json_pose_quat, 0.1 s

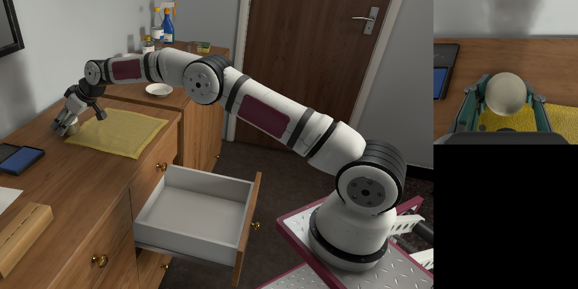R 790 -735 853, 44 -44 -78, -71 -70 0, 60. Camera 863 263 1406, -45 -70 -56, -86 51 7
{"arm": {"position": [0.790, -0.735, 0.853], "rotation": [0.126, 0.872, -0.363, 0.303], "gripper": 0.060}}

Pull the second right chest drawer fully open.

{"arm": {"position": [0.791, -0.735, 0.856], "rotation": [0.126, 0.872, -0.364, 0.304], "gripper": 0.054}}
